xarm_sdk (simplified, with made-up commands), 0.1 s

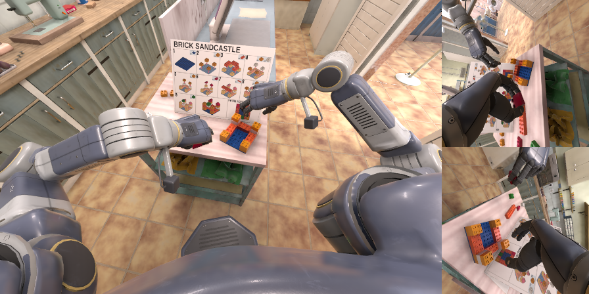R 459 -198 1015, 43 -7 -90, 17 99 0, 48, tips 15 15 124, 24 79 126, 6 79 125, -10 40 66, -22 39 59. L 371 20 1007, 41 12 -90, -26 96 0, 27, tips 15 -25 124, 24 -67 125, 6 -67 124, -10 -42 56, -22 -41 51. Base. Camera 101 -12 1389, 53 -9 -84, -17 -99 0
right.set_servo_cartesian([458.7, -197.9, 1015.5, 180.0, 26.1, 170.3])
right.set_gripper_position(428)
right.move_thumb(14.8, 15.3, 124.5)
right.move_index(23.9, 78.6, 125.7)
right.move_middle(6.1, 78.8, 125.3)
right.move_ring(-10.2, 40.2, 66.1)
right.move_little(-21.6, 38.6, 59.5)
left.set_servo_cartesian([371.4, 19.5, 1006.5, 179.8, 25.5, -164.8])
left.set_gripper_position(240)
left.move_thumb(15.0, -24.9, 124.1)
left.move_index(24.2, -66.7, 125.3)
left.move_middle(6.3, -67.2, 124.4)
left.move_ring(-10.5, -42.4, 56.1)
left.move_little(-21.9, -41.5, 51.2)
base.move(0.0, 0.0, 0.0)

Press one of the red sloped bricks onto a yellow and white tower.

right.set_servo_cartesian([458.3, -198.3, 1015.6, 179.9, 26.1, 170.3])
right.set_gripper_position(427)
right.move_thumb(14.9, 15.8, 124.4)
right.move_index(23.9, 78.0, 125.7)
right.move_middle(6.0, 78.2, 125.2)
right.move_ring(-10.2, 40.2, 66.2)
right.move_little(-21.1, 39.3, 58.7)
left.set_servo_cartesian([371.0, 19.2, 1006.7, 179.8, 25.5, -164.8])
left.set_gripper_position(108)
left.move_thumb(16.1, -36.8, 121.2)
left.move_index(23.6, -61.1, 124.4)
left.move_middle(6.5, -62.2, 123.0)
left.move_ring(-10.7, -42.6, 55.8)
left.move_little(-21.2, -40.7, 51.9)
base.move(19.0, 58.7, -3.9)
